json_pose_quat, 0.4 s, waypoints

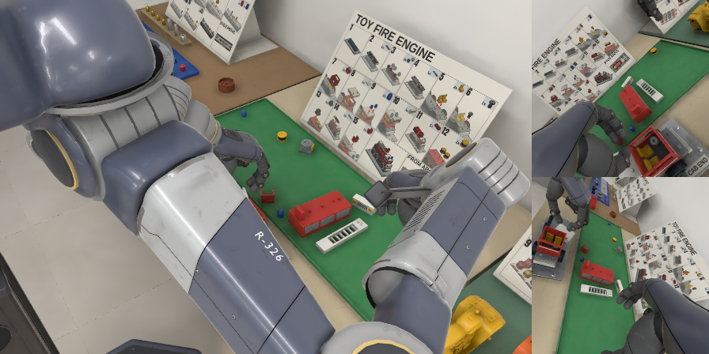R 441 -289 193, 0 0 -100, 46 89 0, 68, tips 15 5 124, 24 89 125, 6 89 125, -10 40 66, -21 39 60. L 328 -36 141, 0 1 -100, -99 15 0, 13, tips 17 -39 120, 23 -66 123, 6 -67 122, -10 -43 56, -22 -42 51. Base. Camera -5 -564 748, 43 59 -68, 81 -58 1
{"right": {"position": [0.441, -0.289, 0.193], "rotation": [0.000, -0.239, -0.971, 0.000], "gripper": 0.068, "thumb": [0.015, 0.005, 0.124], "index": [0.024, 0.089, 0.125], "middle": [0.006, 0.089, 0.125], "ring": [-0.010, 0.040, 0.066], "little": [-0.021, 0.039, 0.060]}, "left": {"position": [0.328, -0.036, 0.141], "rotation": [0.004, -0.651, 0.759, 0.006], "gripper": 0.013, "thumb": [0.017, -0.039, 0.120], "index": [0.023, -0.066, 0.123], "middle": [0.006, -0.067, 0.122], "ring": [-0.010, -0.043, 0.056], "little": [-0.022, -0.042, 0.051]}, "base": [0.000, 0.000, 0.000]}

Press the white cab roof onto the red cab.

{"right": {"position": [0.441, -0.289, 0.194], "gripper": 0.069, "little": [-0.021, 0.040, 0.059]}, "left": {"position": [0.331, -0.028, 0.140], "rotation": [0.004, -0.638, 0.770, 0.007], "gripper": 0.017, "thumb": [0.015, -0.033, 0.124], "index": [0.024, -0.064, 0.125], "middle": [0.007, -0.063, 0.125], "ring": [-0.010, -0.040, 0.066], "little": [-0.021, -0.039, 0.060]}}
